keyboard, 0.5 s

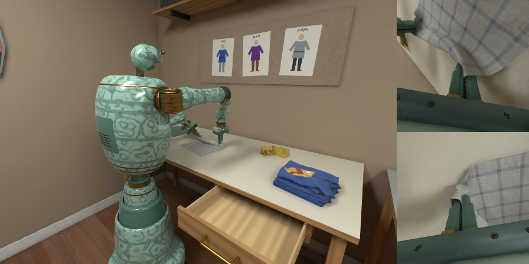R 156 469 1301, -1 100 8, -85 3 -53, 2. L 5 471 1435, 68 68 -26, -48 69 54, 2. Base. Camera 1320, 0 29 96, 100 1 0

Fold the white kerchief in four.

R> d17 f24 w21 k5 e8 z2 L> d19 f21 w21 i1 j2 z2
